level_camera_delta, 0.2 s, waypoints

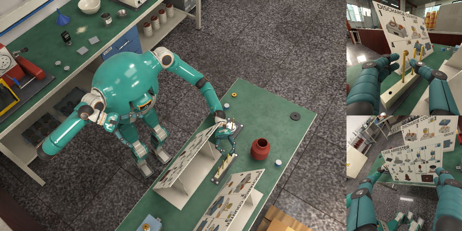R -272 1162 732, 85 51 -12, -35 38 -86, 126, tips 0 -75 146, 12 74 147, -12 74 147. L 173 1423 735, 9 1 -100, -100 2 -9, 20, tips 0 19 146, 12 -18 147, -12 -18 147. Base. Camera 1531, -7 82 57, 100 8 0

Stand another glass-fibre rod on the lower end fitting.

R500500500 L501500488500500500499t500500500i500500500m500500500 B500500500
